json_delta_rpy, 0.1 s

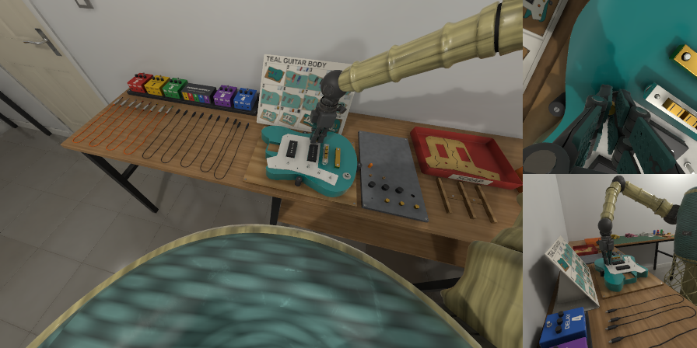R 719 -155 81, 0 0 -100, -99 -16 0, 8. Base. Head 7 55. Camera 122 8 637, 57 7 -82, 12 -99 0

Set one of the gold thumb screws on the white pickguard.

{"arm": {"rotation": {"roll": 0.0, "pitch": 0.2, "yaw": -6.6}, "grip": 0.00}}
